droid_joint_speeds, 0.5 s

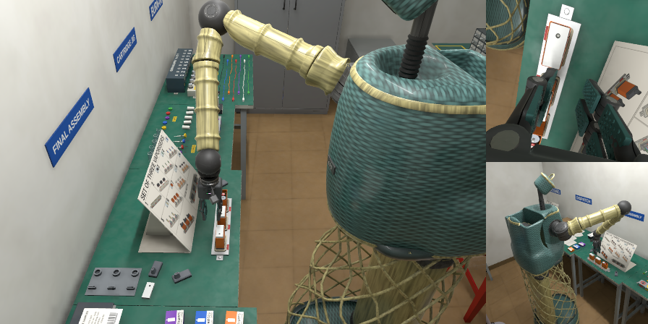R joints 113 36 29 126 -103 -42 4, 536 -198 123, 0 0 -100, 99 -14 0, 38. Torso joints 811. Base. Camera 536 809 1104, -9 -79 -60, -99 11 0

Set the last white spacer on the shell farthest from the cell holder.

[-0.15, -0.35, 0.28, -0.40, 0.41, -0.06, -0.09, 0.66, -0.002, 0.000, 0.000, 0.000]
